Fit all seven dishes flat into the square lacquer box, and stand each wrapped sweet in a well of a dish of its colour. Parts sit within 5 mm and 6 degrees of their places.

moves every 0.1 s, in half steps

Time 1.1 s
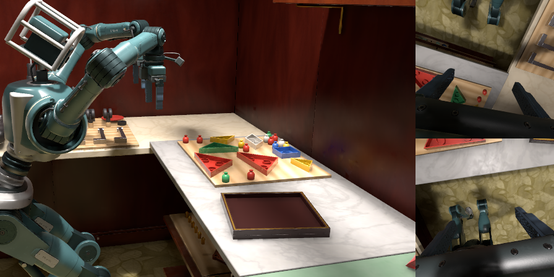C515 R454583640501600500537500407110e430544571 L431583724499600500462499592110e368539763

hold
R500496500 L500496500
R500486500e500484500 L500484500e500484500
R500470500e500468500 L500470500e500468500
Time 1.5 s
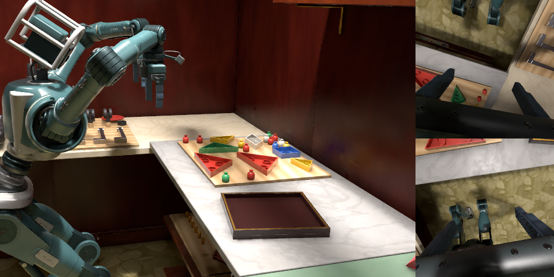C515 R454581640501600500537500407110e430543571 L432580724499600500462499592110e368538763

R500456500e500458500 L500456500e500458500
R500448500e499456502 L500448500e501456498
R500448500e499456502 L500448500e501456498
R500454500e500456500 L500456500e500456500
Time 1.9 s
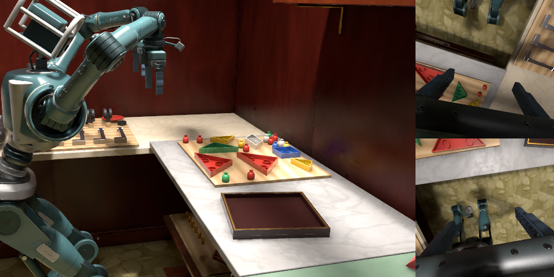C515 R454570640501600500537500407110e430534572 L431570724499600500462499592110e369529763

R500456500e500456500 L500458500e500456500
R500460500e500458500 L500458500e500456500
R500458500e500458500 L500456500e500458500
R500460500e500458500 L500460500e500458500
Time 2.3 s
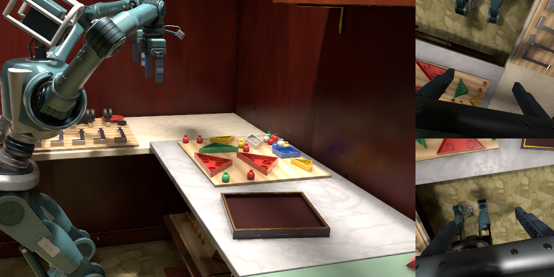C515 R454561640501600500537500407110e430525572 L431560724499600500462499592110e368520762

R500460500e500458500 L500460500e500458500
R500460500e500458500 L500460500e500458500
R500466500e501462498 L500466500e499460502
R500480500e501472496 L500480500e501470504
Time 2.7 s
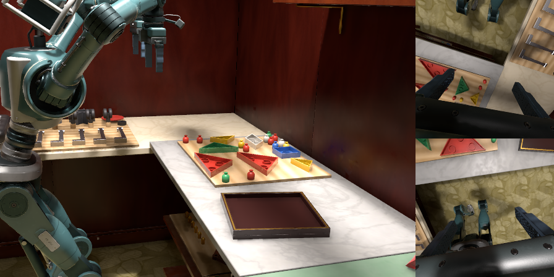C515 R454553640501600500537500407110e430516572 L431553724499600500462499592110e368511763

hold
L500500500
hold
hold
hold
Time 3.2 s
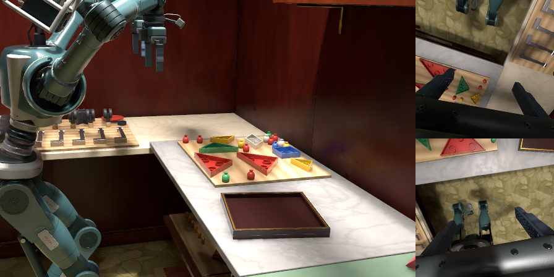C515 R454553640501600500537500407110e430514571 L431553724499600500462499592110e368509763

B501500498
B503498492
B507495483
B512492474
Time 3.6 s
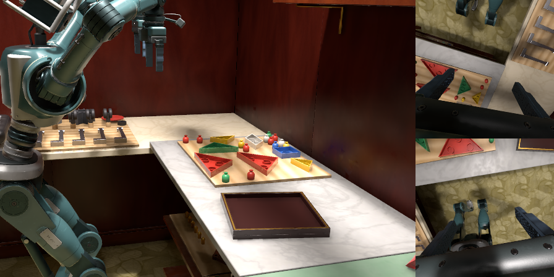C515 R455553637501600500535499406110e429514569 L434552722500600500464500593110e373509762

B516489464
B519486455
B522484447
B525482441
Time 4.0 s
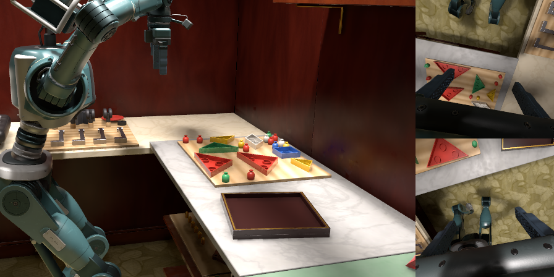C515 R461553622501600500523500403110e427514558 L451552709499600500476499597110e395509756

B528480434
B531478428
B532476424
B533475420
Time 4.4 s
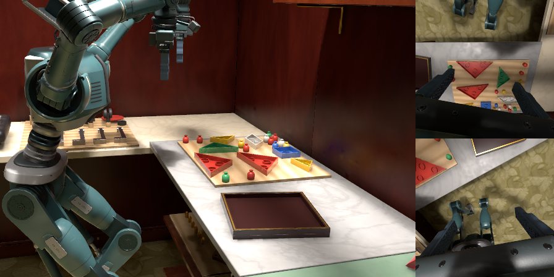C515 R466553596501600500502500400110e419514540 L475553683499600501497499600110e429509741

B534474417
B534474418
B534474418
B534475418
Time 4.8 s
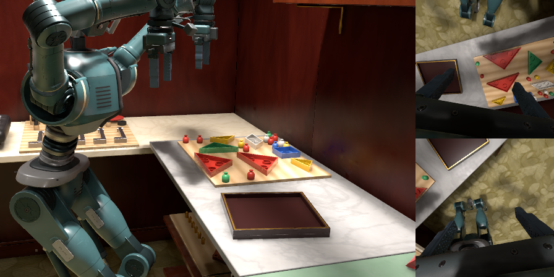C515 R465553563501600499478500403110e406514521 L495553646499600501521499598110e465509713

B533476421
B532477424
B530478428
B527480434
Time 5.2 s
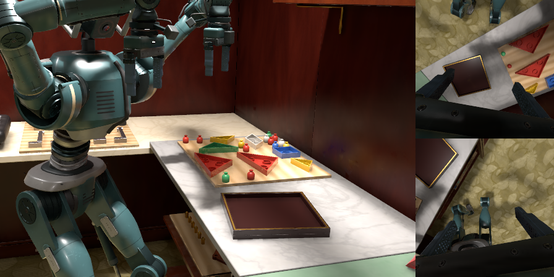C515 R457553535501600499456500410110e390514507 L505553609500600501543499590110e491509681

B525481440
B522484449
B519487457
B515490464
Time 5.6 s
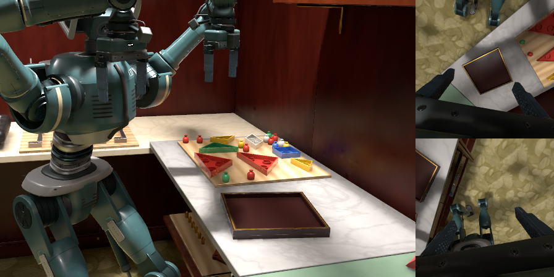C515 R448553516501600499443500418110e377514500 L506553581500600501557499582110e504509655

B511493473
B507495483
hold
hold
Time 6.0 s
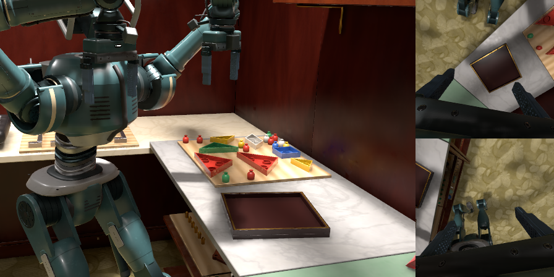C515 R443553510500600499438500422110e372514498 L505553572500600501561499579110e508509646

hold
hold
hold
L508502509
